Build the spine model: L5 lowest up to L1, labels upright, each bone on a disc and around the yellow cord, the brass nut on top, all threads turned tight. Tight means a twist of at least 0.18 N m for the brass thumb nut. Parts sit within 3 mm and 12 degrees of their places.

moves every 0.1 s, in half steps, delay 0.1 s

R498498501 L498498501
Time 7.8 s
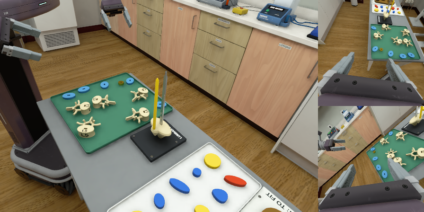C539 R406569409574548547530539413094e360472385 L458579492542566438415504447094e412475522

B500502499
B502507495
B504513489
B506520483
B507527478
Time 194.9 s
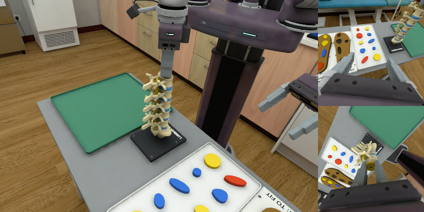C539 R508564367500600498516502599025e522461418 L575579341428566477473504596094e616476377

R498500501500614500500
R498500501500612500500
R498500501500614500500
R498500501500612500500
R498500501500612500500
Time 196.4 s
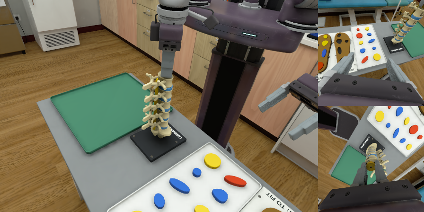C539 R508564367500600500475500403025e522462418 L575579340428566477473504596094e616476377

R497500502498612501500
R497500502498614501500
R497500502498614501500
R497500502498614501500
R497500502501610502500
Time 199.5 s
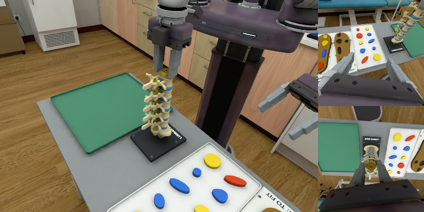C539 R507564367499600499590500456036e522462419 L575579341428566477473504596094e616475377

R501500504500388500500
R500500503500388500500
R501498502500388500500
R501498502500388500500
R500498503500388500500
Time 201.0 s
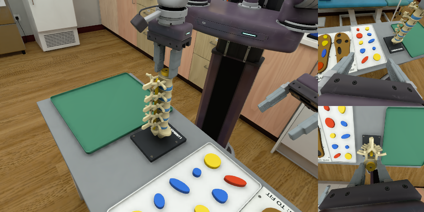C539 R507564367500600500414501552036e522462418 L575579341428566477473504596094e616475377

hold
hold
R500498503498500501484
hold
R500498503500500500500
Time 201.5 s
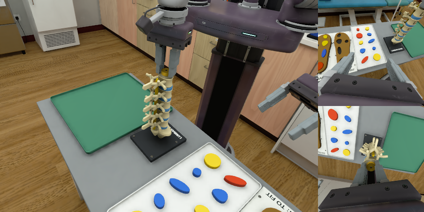C539 R508564367500600499412501548025e522462419 L575579341428566477473504596094e616475377

hold
R500498503500500500494
R500498503500528500500
R500498503500574500500
R500498503500604500500
R500498503500610500500
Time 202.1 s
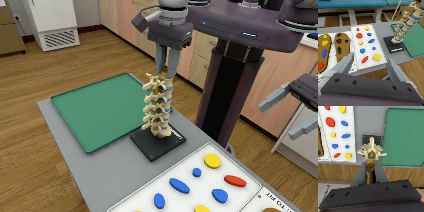C539 R507564367500600499435501576025e522462419 L575579341428566477473504596094e616475377

R500498503500612500500
R500498503500614500500
R500498503500612500500
R500498503500612500500
R498498501500612500500
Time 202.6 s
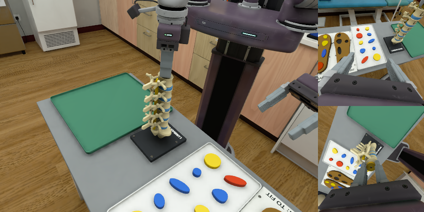C539 R507564367500600499532501595025e522462419 L575579341428566477473504596094e616475377

R498498501500612500500
R500498500500616500500
R498498501500464500500
R498498501
hold
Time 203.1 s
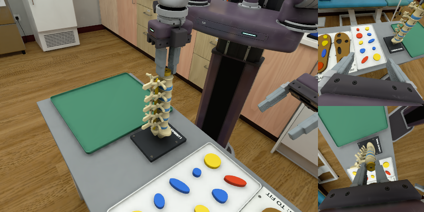C539 R507564367500600499567501574026e522462419 L575579341428566477473504596094e616476377

hold
hold
R498498504500518500500
R498498504500538500500
R500498503500534500500
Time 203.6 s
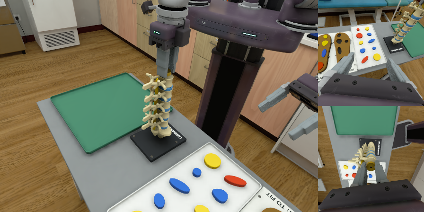C539 R507564367500600499568501573026e522462419 L575579340428566477473504596094e616476377

hold
hold
hold
hold
R498498501500504500524
hold
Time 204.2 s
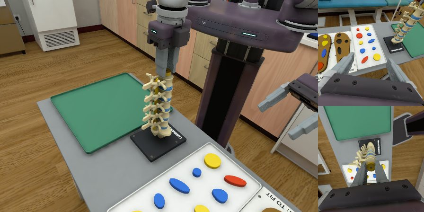C539 R507564367500600499575501566025e522462419 L575579341428566477473504596094e616475377

hold
hold
hold
hold
R501476504
R502454509
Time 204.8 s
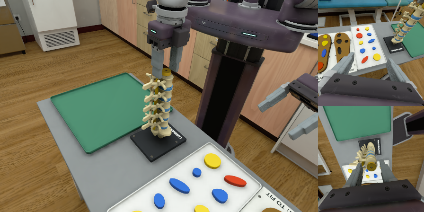C539 R507564367500600500576500565049e522462419 L575579341428566477473504596094e616475377

R508442529
R514444550
R516456563
R517472568500500500500
R513484556
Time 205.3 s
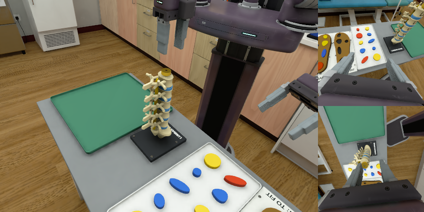C539 R511550379500600498576501565049e526451433 L575579341428566477473504596094e616476377

R508490539
R504496522
R502498509
hold
hold
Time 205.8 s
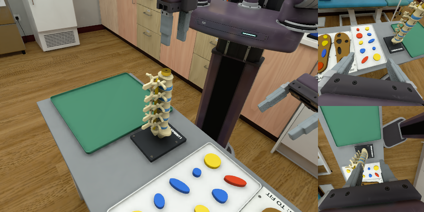C539 R512549384500600499576501565049e527448437 L575579341428566477473504596094e616476377

hold
hold
hold
hold
hold
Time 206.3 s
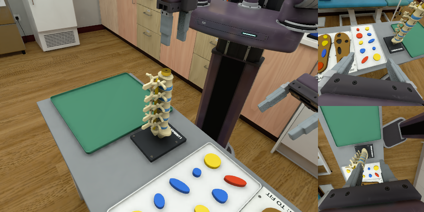C539 R512549384500600499576501565049e527448437 L575579341428566477473504596094e616476377

hold
hold
hold
hold
hold
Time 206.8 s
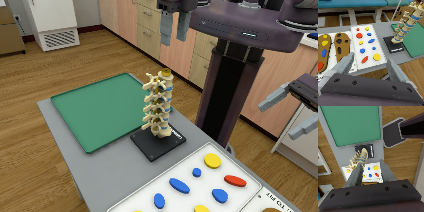C539 R512549384500600499576501565049e527448437 L575579341428566477473504596094e616476377

done
